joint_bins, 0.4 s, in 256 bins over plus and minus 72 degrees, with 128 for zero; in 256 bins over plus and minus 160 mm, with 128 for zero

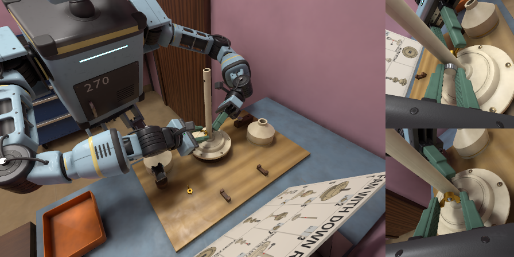R joints 92 22 -85 92 -77 30 -14, 493 113 109, 3 89 -46, 90 -22 -37, 32. L joints 73 58 -64 98 -42 46 -132, 503 167 107, 12 -93 -34, -67 18 -73, 19. Torso joints 421. Base. Camera 854 -230 575, -58 48 -66, 69 72 -7

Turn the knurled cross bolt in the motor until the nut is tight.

129 128 127 129 126 127 130 102 128 128 128 128 128 128 128 0 128 128 128 128
